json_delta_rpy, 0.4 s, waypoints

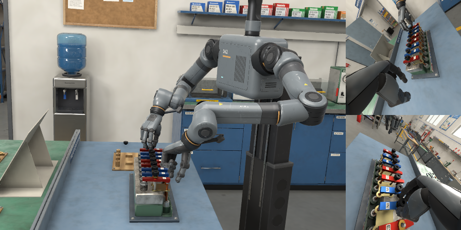R 431 -123 180, 0 -2 -100, 81 58 -1, 25, tips 16 26 123, 25 68 125, 6 67 124, -13 40 66. L 538 299 217, 17 4 -98, -25 97 0, 13, tips 16 -26 123, 25 -67 125, 6 -43 74, -13 -40 67. Base. Camera 1129 1417 719, -44 -87 -23, -89 45 5

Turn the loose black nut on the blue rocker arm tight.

{"right": {"position": {"x": 2.3, "y": -2.1, "z": 0.6}, "rotation": {"roll": 0.7, "pitch": 0.4, "yaw": 44.3}, "thumb": {"thumb_x": 0.0, "thumb_y": -0.1, "thumb_z": 0.0}, "index": {"index_x": -0.2, "index_y": -0.5, "index_z": 0.0}, "middle": {"middle_x": 0.0, "middle_y": 0.8, "middle_z": 0.0}, "ring": {"ring_x": -0.2, "ring_y": -0.1, "ring_z": 0.6}}, "left": {"position": {"x": 0.4, "y": 0.3, "z": -0.3}, "thumb": {"thumb_x": 0.1, "thumb_y": 0.0, "thumb_z": 0.0}, "index": {"index_x": -0.1, "index_y": 0.3, "index_z": 0.0}, "middle": {"middle_x": 0.0, "middle_y": 0.0, "middle_z": 0.1}, "ring": {"ring_x": -0.1, "ring_y": -0.3, "ring_z": -0.3}}}
